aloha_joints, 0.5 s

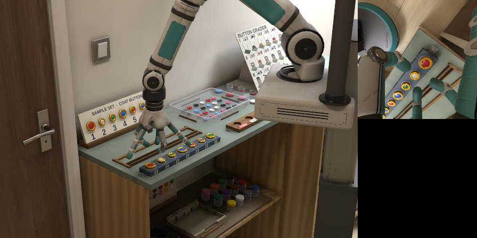R joints -17 42 114 0 24 62, 508 136 101, 0 0 -100, 71 -71 0, 45, tips 0 -30 133, 112 -36 130, 18 25 133, -18 24 133, -108 -35 134. Torso joints 850. Base. Camera -89 1738 955, 28 -87 -40, -95 -30 -1
[-0.293, 0.726, 1.991, -0.005, 0.420, 1.080, 0.28, 0.000, -0.030, 0.133, 0.112, -0.036, 0.130, 0.018, 0.025, 0.133, -0.018, 0.024, 0.133, -0.108, -0.035, 0.134, 0.850, 0.000, 0.000, 0.000]

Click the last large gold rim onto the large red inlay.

[-0.297, 0.675, 2.010, -0.002, 0.457, 1.081, 0.29, 0.000, -0.031, 0.133, 0.113, -0.037, 0.129, 0.019, 0.025, 0.133, -0.018, 0.025, 0.132, -0.113, -0.037, 0.129, 0.850, 0.000, 0.000, 0.000]
